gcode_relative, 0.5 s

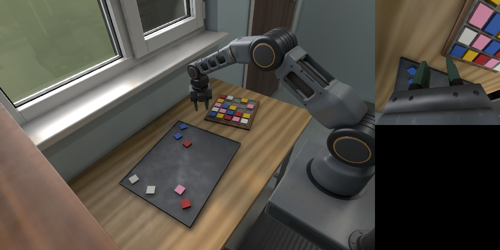R 627 -57 80, 0 0 -100, -68 -73 0, 37. Base. Camera 106 545 689, 54 -51 -67, -75 -66 -9

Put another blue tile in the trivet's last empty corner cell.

G91 G1 X3.5 Y103.3 Z-4.3 A0.1 B0.2 C19.3 S37.2
